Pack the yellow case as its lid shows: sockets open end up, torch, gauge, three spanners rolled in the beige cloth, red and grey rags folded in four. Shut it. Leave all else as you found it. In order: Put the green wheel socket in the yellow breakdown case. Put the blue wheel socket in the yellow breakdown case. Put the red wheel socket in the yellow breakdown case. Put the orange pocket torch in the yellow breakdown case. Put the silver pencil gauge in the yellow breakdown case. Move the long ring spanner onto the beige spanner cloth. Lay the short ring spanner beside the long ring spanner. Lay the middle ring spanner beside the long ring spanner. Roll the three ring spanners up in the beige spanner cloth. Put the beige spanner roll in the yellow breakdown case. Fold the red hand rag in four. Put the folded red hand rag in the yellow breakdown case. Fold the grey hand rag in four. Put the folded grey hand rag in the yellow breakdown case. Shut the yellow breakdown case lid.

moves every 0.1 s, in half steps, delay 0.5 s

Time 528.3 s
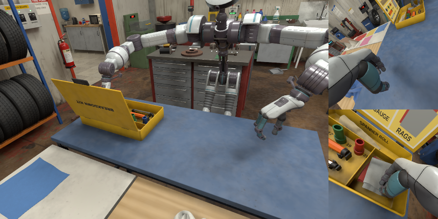C531 R397658541512597522454526415003t521547653i530569654m506570655e436581658 L597630407500600499598500518040t521472653i530412655m506412655e704563486

R490460483
R486454478
R487454475
R484454472
R483452470
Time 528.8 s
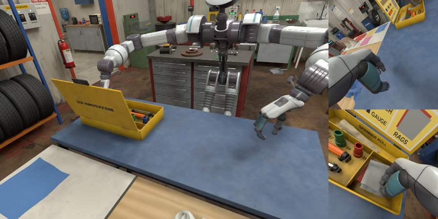C531 R396652539512597523454526415003t521547653i530570654m506570655e436580657 L597630407500600499598500518040t521472653i530412655m506412655e704563486

R482450469498498501500
R481450464497498502500
R480450463497498502500
R480452463497496502500
R481452464495496504500
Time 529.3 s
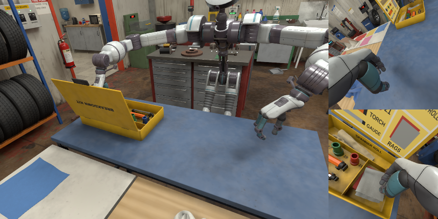C531 R393641534512597522454526415003t521547653i530570654m506570655e435579652 L597630407501600499598500518040t521472653i530412655m506412655e704563486

R482458469e499486468
R488468477497498502500
R492478486
R495492494
hold
